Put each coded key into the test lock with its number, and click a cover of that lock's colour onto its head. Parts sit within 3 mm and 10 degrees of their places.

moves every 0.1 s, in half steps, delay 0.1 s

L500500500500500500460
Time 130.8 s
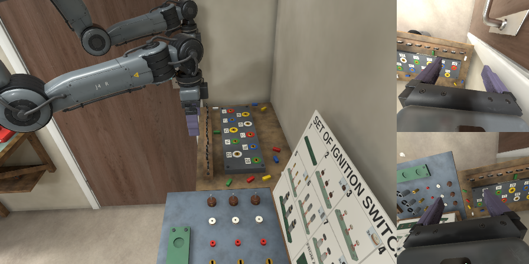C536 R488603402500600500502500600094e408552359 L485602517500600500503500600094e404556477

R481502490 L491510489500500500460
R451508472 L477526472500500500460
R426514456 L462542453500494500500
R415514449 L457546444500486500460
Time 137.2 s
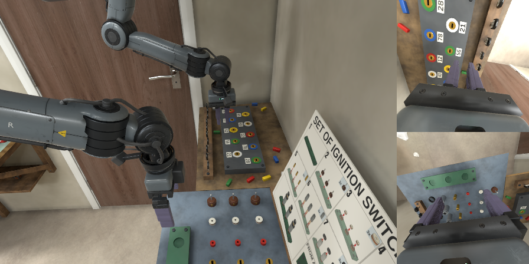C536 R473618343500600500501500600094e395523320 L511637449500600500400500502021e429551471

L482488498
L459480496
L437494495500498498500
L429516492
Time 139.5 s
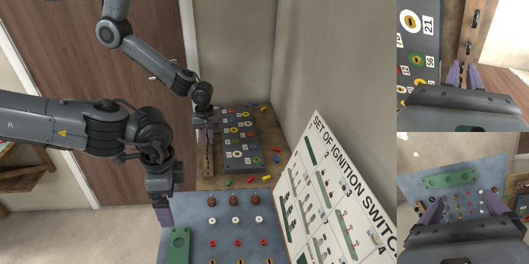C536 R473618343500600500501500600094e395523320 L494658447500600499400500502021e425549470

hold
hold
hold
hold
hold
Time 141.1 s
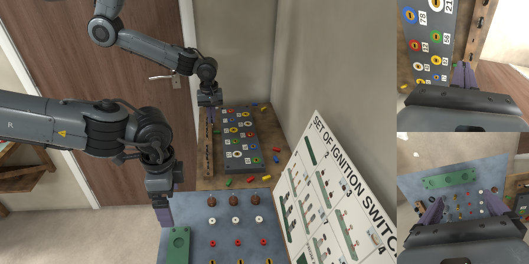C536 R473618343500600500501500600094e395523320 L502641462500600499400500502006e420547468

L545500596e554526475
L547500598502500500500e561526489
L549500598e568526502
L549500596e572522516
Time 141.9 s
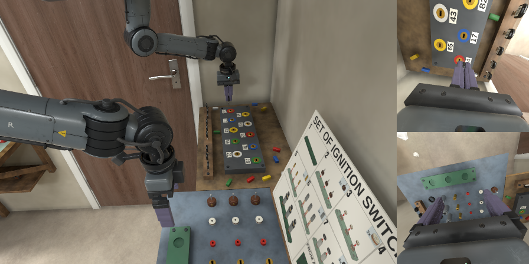C536 R473618343500600500501500600094e395523320 L522644505500600500400500502006e448557469

L500532500
L498510500
hold
hold
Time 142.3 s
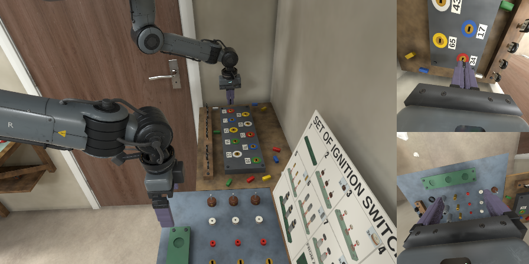C536 R473618343500600500501500600094e395523320 L523650508500600500400500502006e451557473

hold
L502508498
L502518498
L502524500
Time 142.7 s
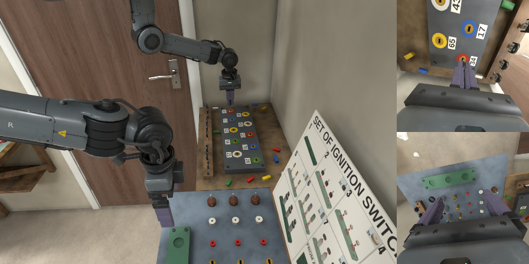C536 R473618343500600500501500600094e395523320 L524651508500600500400500502006e451557474

L500524500
L500526500
L500526498
L500514500
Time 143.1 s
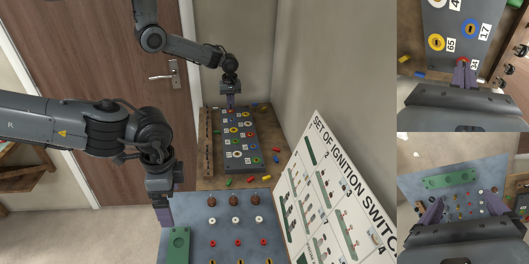C536 R473618343500600500501500600094e395523320 L524658508500600500400500502006e454557476

L500504500
hold
hold
L500504500500500500515
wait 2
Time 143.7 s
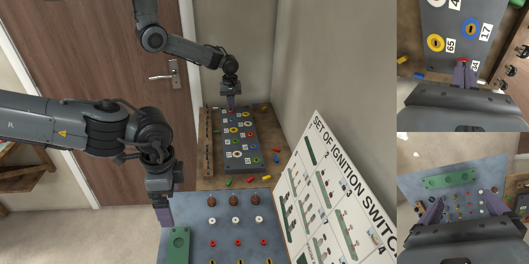C536 R473618343500600500501500600094e395523320 L524658508500600500400500502006e454557476

hold
hold
hold
L498480500
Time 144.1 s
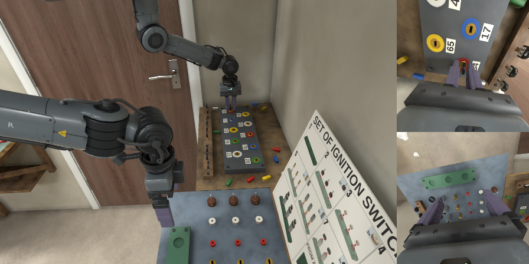C536 R473618343500600500501500600094e395523320 L524658508500600500400500502021e454557476

L498446500
L476436506
L439454519
L410478528
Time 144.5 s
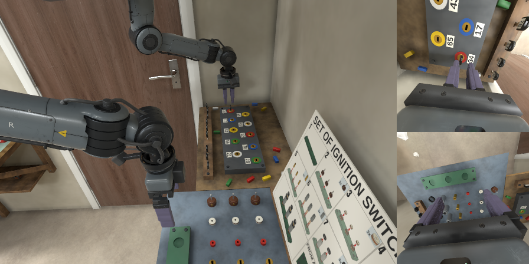C536 R473618343500600500501500600094e395523320 L520648509501600500400501502021e449557472

L398492533e444488483
L410506528e451488496
L428522522
L455524514
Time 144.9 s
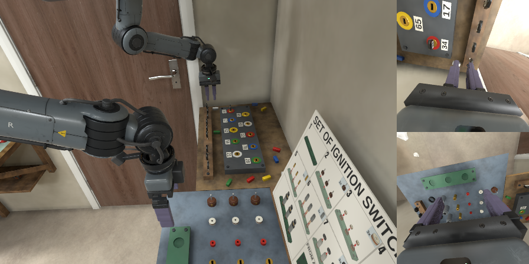C536 R473618343500600500501500600094e395523320 L498648516500600500400500502021e436554469

L482512506
hold
L500500500
hold
hold
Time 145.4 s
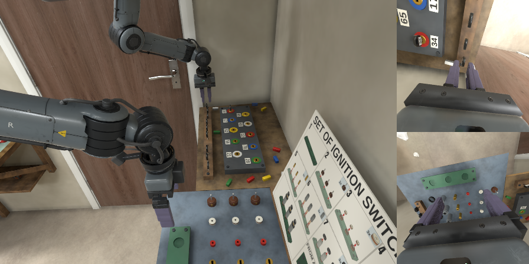C536 R473618343500600500501500600094e395523320 L496650517500600500400500502021e435553469

L500518500
L500534500
L500536500
L500530500
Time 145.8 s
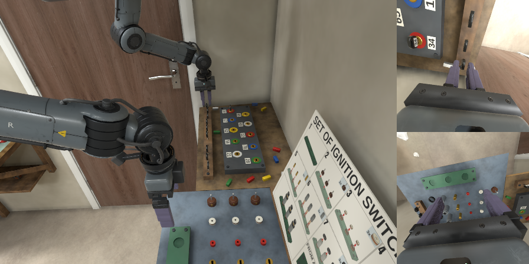C536 R473618343500600500501500600094e395523320 L496655517500600500400500502021e435553471

L500518500
hold
hold
L502500500500500500479
hold
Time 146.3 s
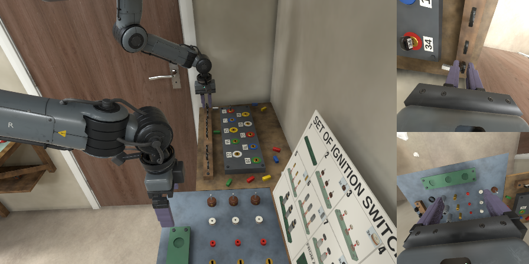C536 R473618343500600500501500600094e395523320 L496658517500600500400500502021e437554473

hold
hold
hold
hold
hold
